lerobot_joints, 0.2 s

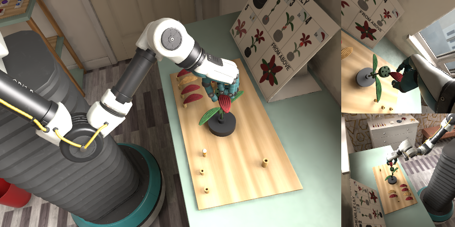R joints 12 21 109 -8 -92 27, 456 -410 209, -6 -19 -98, 85 -53 5, 16, tips 15 25 124, 15 68 125, 6 44 70, -10 40 62, -22 40 56. Torso joints 448. Base. Camera 183 -711 712, 22 55 -80, 81 -56 -16
{"j1.pos": 12.1, "j2.pos": 20.8, "j3.pos": 109.1, "j4.pos": -8.3, "j5.pos": -91.7, "j6.pos": 27.1, "grip.pos": 16, "thumb_x.pos": 14.7, "thumb_y.pos": 25.1, "thumb_z.pos": 124.2, "index_x.pos": 15.2, "index_y.pos": 68.1, "index_z.pos": 125.4, "middle_x.pos": 6.2, "middle_y.pos": 43.7, "middle_z.pos": 70.5, "ring_x.pos": -9.5, "ring_y.pos": 40.4, "ring_z.pos": 62.3, "little_x.pos": -21.6, "little_y.pos": 39.7, "little_z.pos": 56.5, "t1.pos": 448.5, "forward.pos": 0.0, "left.pos": 0.0, "turn_left.pos": 0.0}

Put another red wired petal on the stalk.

{"j1.pos": 12.1, "j2.pos": 20.8, "j3.pos": 109.1, "j4.pos": -8.3, "j5.pos": -91.6, "j6.pos": 27.1, "grip.pos": 19, "thumb_x.pos": 14.8, "thumb_y.pos": 24.4, "thumb_z.pos": 124.2, "index_x.pos": 15.1, "index_y.pos": 68.9, "index_z.pos": 125.4, "middle_x.pos": 6.2, "middle_y.pos": 43.6, "middle_z.pos": 73.9, "ring_x.pos": -9.5, "ring_y.pos": 40.3, "ring_z.pos": 65.8, "little_x.pos": -21.6, "little_y.pos": 39.7, "little_z.pos": 58.5, "t1.pos": 448.5, "forward.pos": 0.0, "left.pos": 0.1, "turn_left.pos": 0.0}
